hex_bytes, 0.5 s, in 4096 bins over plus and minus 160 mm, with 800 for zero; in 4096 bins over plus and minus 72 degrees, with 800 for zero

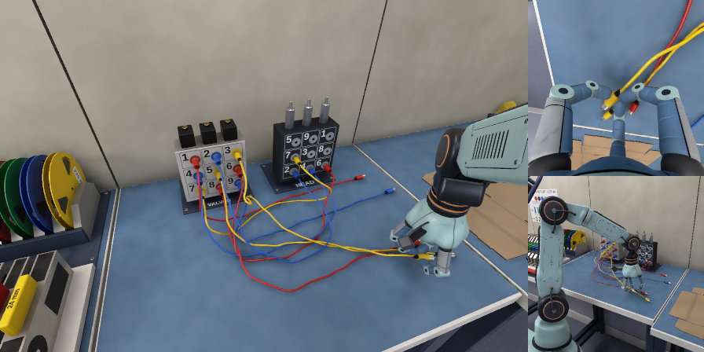R 314 457 314, 6 100 0, -3 0 100, 8, tips 0 -15 133, 9 7 130, -4 9 130. Base. Head -18 38. Camera 488, 0 62 79, 100 0 0

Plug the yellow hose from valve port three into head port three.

9B2A765AD7497774E2FFF8007ED80E80D80680E7F280C80F800800800800800
